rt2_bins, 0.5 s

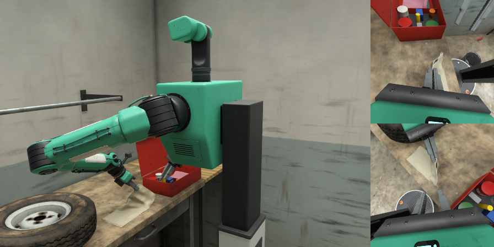R 340 -134 148, 33 48 -81, 83 -56 0, 31. L 441 -27 103, -19 -61 -77, -95 30 0, 2. Base. Camera -490 971 656, 53 -83 -17, -84 -54 -2

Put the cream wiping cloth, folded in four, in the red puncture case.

0 146 141 116 140 120 125 183 128 128 128 128 128 128 255 128 128 128
